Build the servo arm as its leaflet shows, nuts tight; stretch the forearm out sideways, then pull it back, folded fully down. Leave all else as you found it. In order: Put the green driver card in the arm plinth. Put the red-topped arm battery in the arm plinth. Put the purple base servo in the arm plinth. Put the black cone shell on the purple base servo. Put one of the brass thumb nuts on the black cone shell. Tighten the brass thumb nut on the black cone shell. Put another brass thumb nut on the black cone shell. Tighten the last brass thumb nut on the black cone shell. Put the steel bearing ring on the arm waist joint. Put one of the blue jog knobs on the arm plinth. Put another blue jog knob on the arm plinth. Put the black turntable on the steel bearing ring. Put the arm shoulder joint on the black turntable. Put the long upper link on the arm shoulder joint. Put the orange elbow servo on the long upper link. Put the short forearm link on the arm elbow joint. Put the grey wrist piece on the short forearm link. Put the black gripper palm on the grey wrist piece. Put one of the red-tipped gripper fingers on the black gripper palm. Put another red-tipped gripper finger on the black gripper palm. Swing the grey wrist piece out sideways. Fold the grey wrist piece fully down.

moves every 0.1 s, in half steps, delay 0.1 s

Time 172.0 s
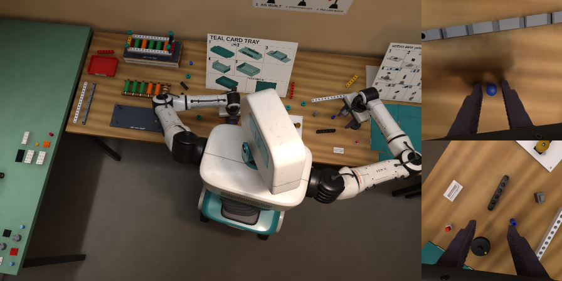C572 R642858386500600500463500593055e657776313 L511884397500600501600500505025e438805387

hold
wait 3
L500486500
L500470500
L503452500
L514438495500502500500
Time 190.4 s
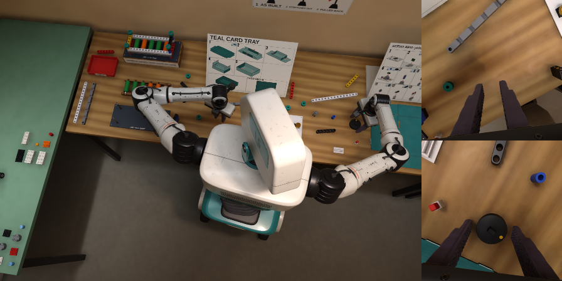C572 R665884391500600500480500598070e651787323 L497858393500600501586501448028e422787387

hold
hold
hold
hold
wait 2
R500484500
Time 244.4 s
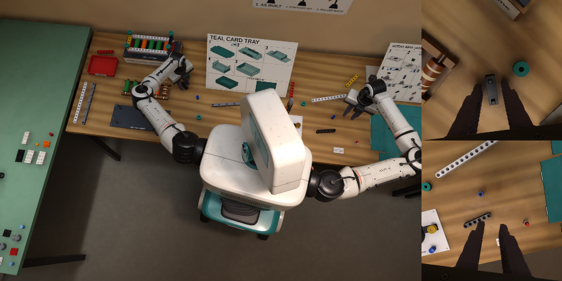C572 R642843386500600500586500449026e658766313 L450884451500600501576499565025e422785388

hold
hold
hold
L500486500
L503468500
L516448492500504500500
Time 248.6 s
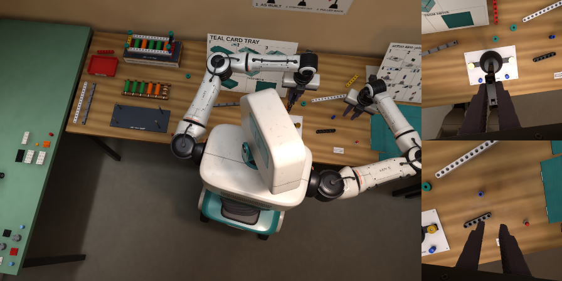C572 R642843386500600500586500449026e658765313 L573809393501600500599499485015e498752399

L500512500
L500512500
L501512498
L500512500
L500512500
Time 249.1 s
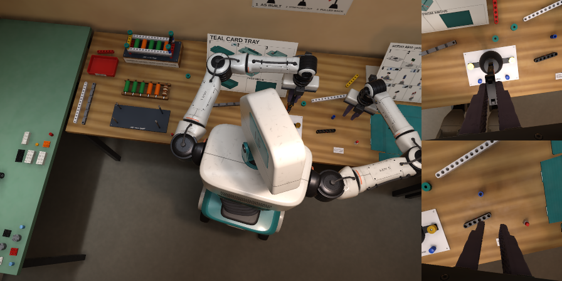C572 R642843386500600500586500449026e658765313 L573811393501600500599499485015e498754400

L499518502
L499522502
L499522502
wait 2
L500510500
L500500500502500501511
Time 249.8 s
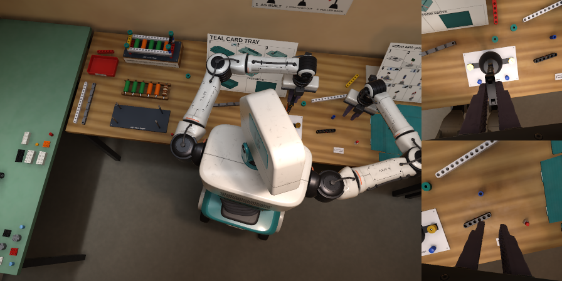C572 R641843386500600500586500449026e658765313 L573812393501600501599499485015e498754400

L500498500
hold
hold
hold
hold
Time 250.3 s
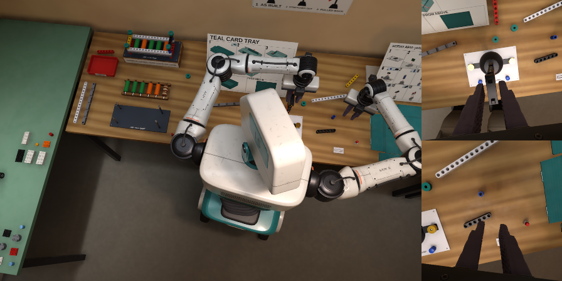C572 R642843386500600500586500449026e658765313 L573811393501600501599499485026e498754400

R501502498500500500503 L500498500
R509512491500502500500 L500486500
R519526484500506500500 L500470500
R533548472500512500500 L494452501e498468496
R544566460500516500500 L486444502
R550574455500516500500 L463464507
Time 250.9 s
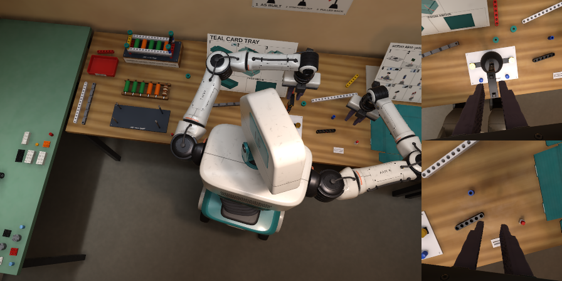C572 R648853380500600500582500442029e659768308 L571802393501600501599499485026e497748399

R554576453501518498500 L435494515
R553574454501518498500 L413522521
R548568458500516500500 L402540523
R536552467500512500500 L396548524e396528518
R524534478 L394550524498500503500e397526509
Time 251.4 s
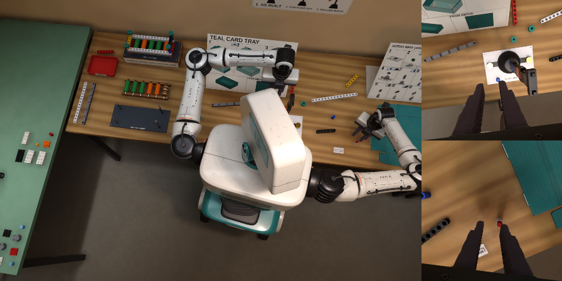C572 R661871368500600500572500431029e660772301 L551806398502600502599499485026e479752405

R513516489501502498500 L392548523e396532501
L394548524e397532492
R499500502500502500500 L395548523e394530483
L396546524e400526475
L399546523e405522468
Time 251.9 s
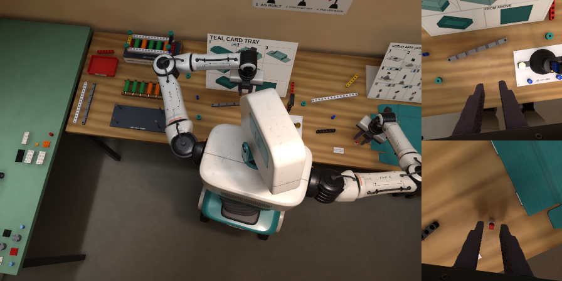C572 R663874367500600500571500429029e660772300 L521820405501600501599499485026e449760404

R500498500 L406542521499500502500
L431530514
L457520508
L479510505
hold
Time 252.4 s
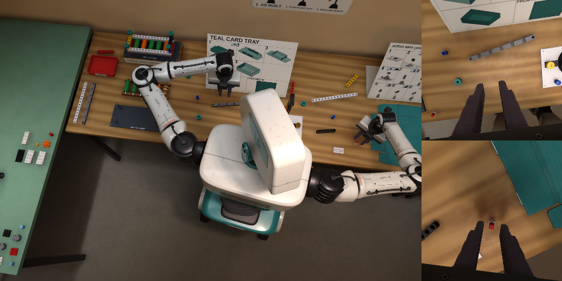C572 R663874367500600500571500429029e660773299 L502828410500600500599500485026e429765396

hold
hold
R498512499500498500500
R498526499
R500538497500498500500
R501542498
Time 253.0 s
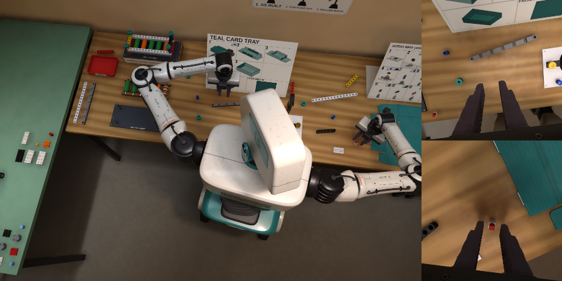C572 R663878366500600500571500430029e659774301 L502828410500600500599500485026e428765396

R498532499
R500518500500498500471
R500508500
hold
R500500500
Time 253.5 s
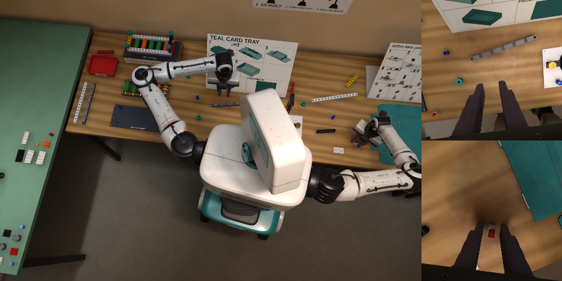C572 R663884366500600500572500431027e659776303 L502828410500600500599500485026e428765396

hold
hold
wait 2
R500486500
R497470500
R486448502500498500500
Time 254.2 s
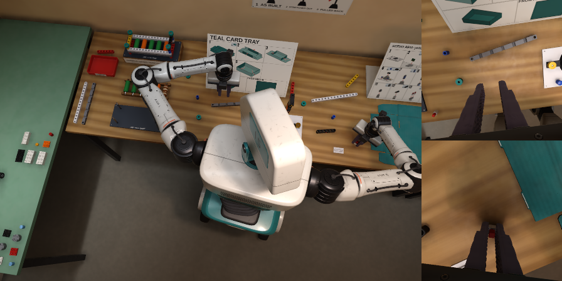C572 R663883366500600500572500431012e659776302 L502828410500600500599500485026e428765396

R471432506500494500500
R449424513499490502500
R429424516499488502500
R420424519500484500500
R416426521499484502500e499484522
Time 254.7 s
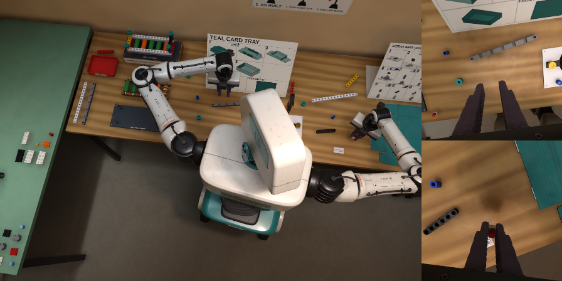C572 R652865369500600501577500436012e660771299 L502828410500600500599500485026e428765396

R413426521499484502500e499480529
R413426521499482502500
R414426520499482502500
R413426518499484502500
R413426518499484502500
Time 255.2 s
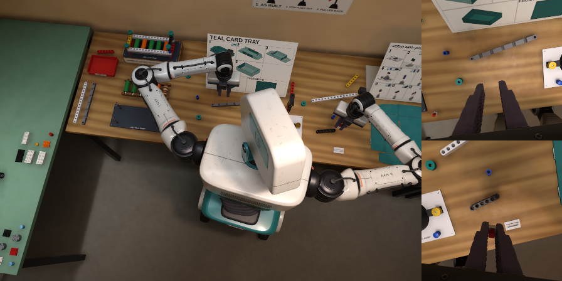C572 R628844375500600501586500450012e659766307 L502828410500600500599500485026e428765396

R414426520500484500500
R415426522500484500500
R413426521499482502500e469462574
R414426520499482502500e467462570
R414424520500484500500e457462573
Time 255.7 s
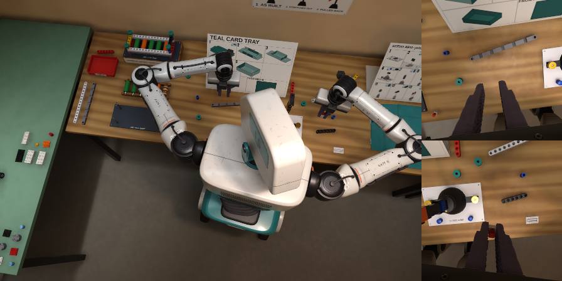C572 R604823381500600501593500464012e654759325 L502828410500600500599500485026e428765396

R414426520500484500500
R416428521499484502500
R419434520499484502500
R426448518500486500500
R446482513502490501500
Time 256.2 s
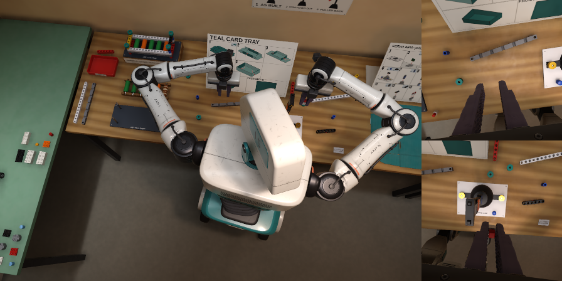C572 R580802386500600500598500479012e641749344 L502828410500600500599500485026e428765396

R470514508502494501500
R488528503
R494528501
R499516502
hold
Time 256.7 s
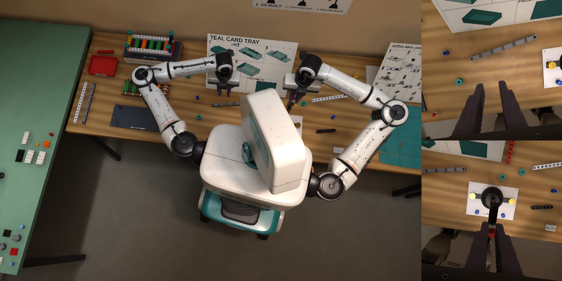C572 R572804388500600500599500485012e635749350 L502828410500600500599500485026e428765396

hold
R501504498500498500500
R502510497
R501512498
R500512500
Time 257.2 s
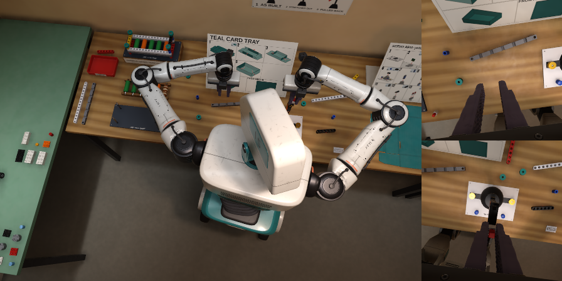C572 R572806388500600500599500485012e636750349 L502828410500600500599500485026e428765396

R500512500
R503512500
R504512498
R505514496
R507520497
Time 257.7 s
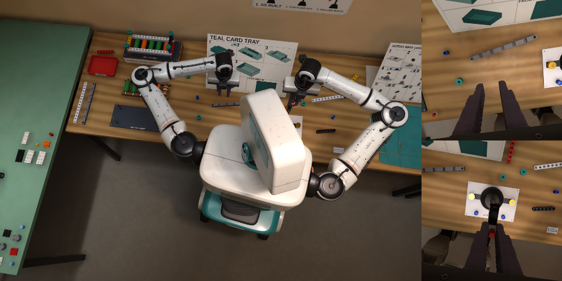C572 R573808388500600501599500485012e636751349 L502828410500600501599500485026e428765396

R508524499
hold
R507522497
hold
hold
R504510498498500499500e501496498
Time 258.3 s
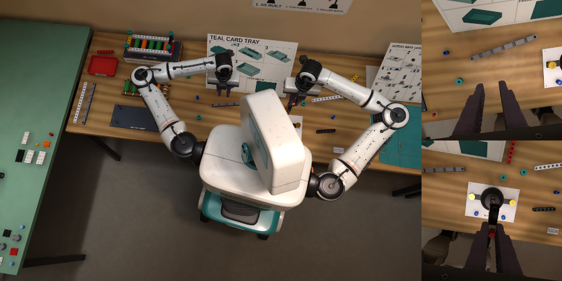C572 R573808388499600502599501485012e637752348 L502828410500600501599500485026e428765396

R501502498500500500511
R501500498
hold
hold
hold
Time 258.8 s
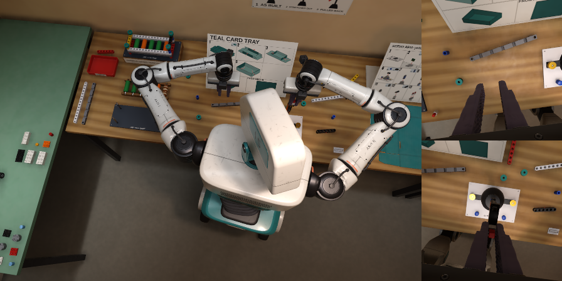C572 R573808388499600502599501485023e638751348 L502828410500600500599500485026e428765396

hold
R500496500 L498502499500500500503
R500484500 L486510495500494500500
R500470500 L469522488500486500500
R499446502 L446538476500478500500
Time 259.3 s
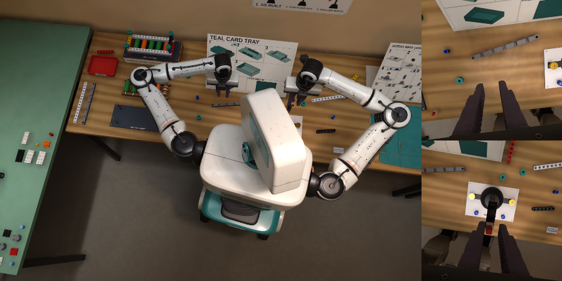C572 R573806387499600502599501485023e637750348 L500830409500600501599500489026e427765395

R502426501 L426550466500468500500
R516432499500502500500 L414558462500462500500
R536452499500506500500e514468473 L410562460500460500500
R567486499498510499500e533476455 L412562458500460500500
R590516498497514500500e547504445 L410562460499462502500
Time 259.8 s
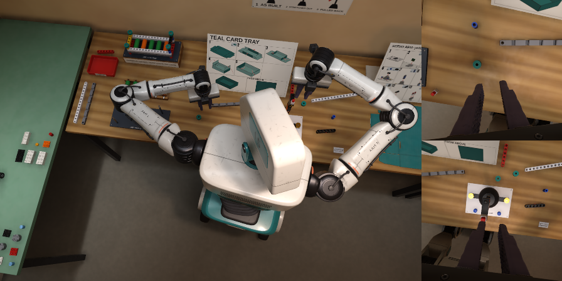C572 R579790387499600502598501483023e638742345 L478845400500600501598500522029e408769379

R604534499499518502500e553526440 L410562460499462502500
R612542499498520499500 L410564460500460500500
R613544498500520497500 L409562459500460500500
R612544499500520497500 L409562459500460500500
R612544499498518499500 L414560462500462500500
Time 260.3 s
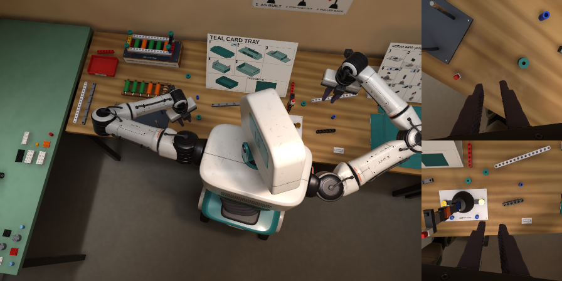C572 R612802387499600501593501464023e653750325 L450864387500600500580500560029e393764351

R610544498498518499500 L420554464500466500500
R607542498500518497500 L438540473500474500500
R600538498500518497500e513512465 L460526484502484501500
R574530499500514497500 L481514492499492502500
R547518500501508498500
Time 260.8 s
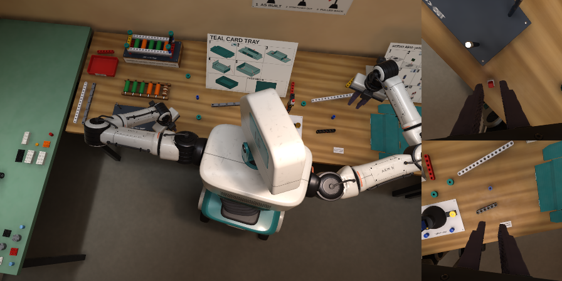C572 R638812386499600500586500450023e657755315 L436874381500600501566500575029e391759343

R522508501
hold
hold
hold
R500500500
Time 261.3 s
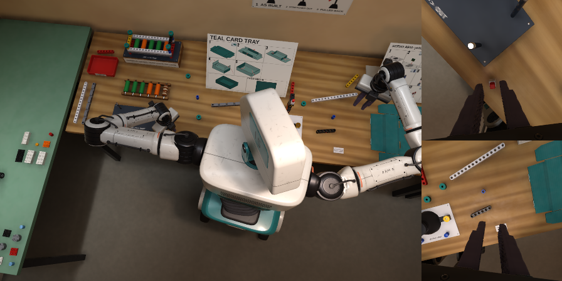C572 R642814386500600500585500448023e658756313 L436874381500600500565500576029e391759344

L500502500
L502512501
L503524500
L501536498
L500542500
L502532501503502500500
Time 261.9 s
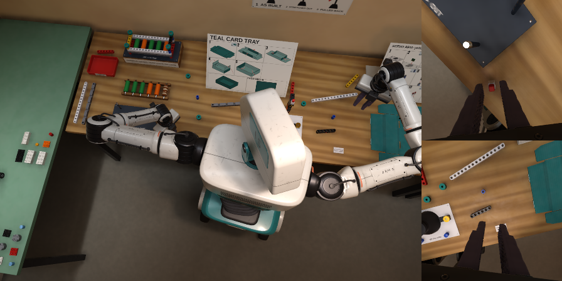C572 R642814386500600500585500448023e658756313 L436879381500600500565500576029e392761347

L500518500503502500471
L500508500
hold
hold
hold
